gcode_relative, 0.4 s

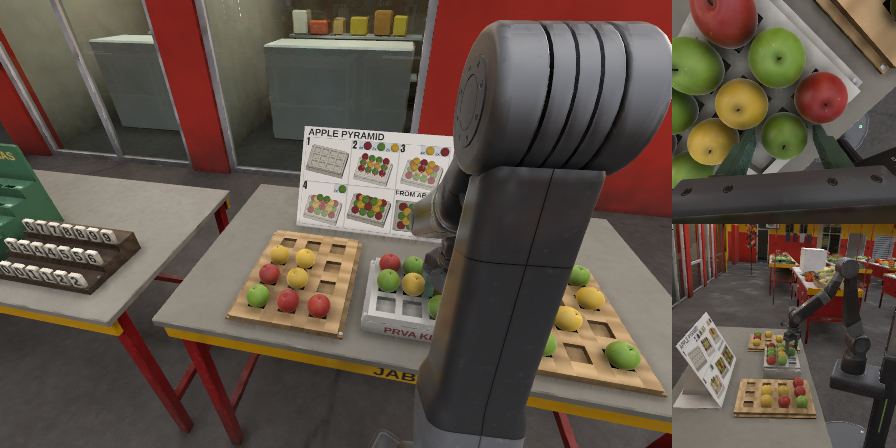R 420 117 69, 0 0 -100, -38 -93 0, 67. Base. Camera -96 50 626, 67 45 -59, 56 -83 0

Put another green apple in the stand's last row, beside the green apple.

G91 G1 X15.4 Y-49.6 Z49.6
